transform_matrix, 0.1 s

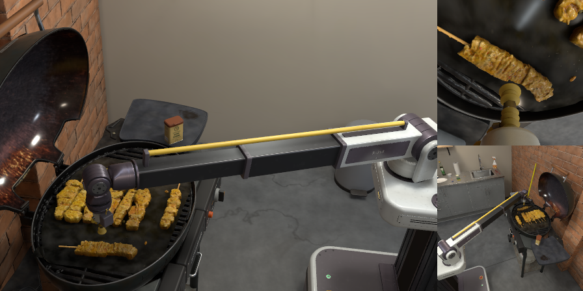R 996 488 88, 0 0 -100, -63 -77 0, 40. Camera 614 1554 1238, 5 -80 -60, -99 -10 5
matrix: 0.773 -0.635 0.002 0.996 -0.635 -0.773 -0.003 0.488 0.003 0.002 -1.000 0.088; gripper: 0.040

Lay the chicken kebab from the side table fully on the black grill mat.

matrix: 0.773 -0.635 0.001 0.969 -0.635 -0.773 -0.004 0.475 0.003 0.002 -1.000 0.131
